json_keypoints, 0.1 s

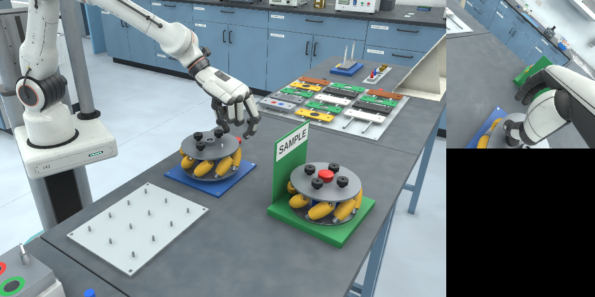R 561 435 122, 8 5 -100, 85 52 10, 52, tips 31 31 176, 34 105 178, 9 105 178, -14 58 93, -31 55 84. Camera 1399 -118 616, -75 45 -48, 53 85 -2
{"arm": {"points": [550.7, 428.6, 241.3, 530.0, 416.1, 118.3, 591.3, 454.0, 125.4], "thumb": [30.9, 30.9, 176.3], "index": [33.6, 104.6, 177.9], "middle": [9.3, 104.5, 177.7], "ring": [-13.8, 57.5, 93.4], "little": [-30.6, 55.3, 84.4]}}

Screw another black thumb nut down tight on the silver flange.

{"arm": {"points": [559.9, 412.7, 241.1, 540.4, 400.1, 118.2, 598.8, 438.4, 125.1], "thumb": [20.9, 32.9, 176.3], "index": [33.6, 104.0, 177.9], "middle": [9.2, 104.6, 177.7], "ring": [-13.9, 57.8, 92.6], "little": [-30.3, 55.3, 84.3]}}
